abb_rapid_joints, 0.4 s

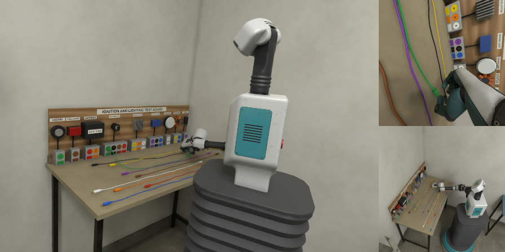R joints -4 50 87 7 -48 10, 422 -631 21, -5 -59 -81, 100 -10 1, 10, tips 17 30 106, 18 65 107, 6 44 74, -10 40 66, -21 39 60. Torso joints 339. Base. Camera -50 827 555, 31 -92 -22, -93 -34 12
MoveAbsJ [-4.0,49.5,86.7,7.0,-48.0,10.3], vmax, fine, tool0;
g_MoveTo 9.6;
Set_thumb [17.2,29.5,106.1];
Set_index [17.6,64.6,107.4];
Set_middle [6.3,43.7,73.8];
Set_ring [-9.6,39.9,65.9];
Set_little [-21.3,38.6,59.7];
Set_torso [339.1];
Set_base [0.0,0.0,0.0];

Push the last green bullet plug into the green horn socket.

MoveAbsJ [-2.5,46.7,83.3,5.3,-45.8,8.9], vmax, fine, tool0;
g_MoveTo 9.7;
Set_index [17.6,64.4,107.3];
Set_middle [6.2,43.7,73.8];
Set_ring [-9.7,39.8,65.8];
Set_little [-21.1,38.6,59.8];
Set_base [0.1,-0.1,0.0];
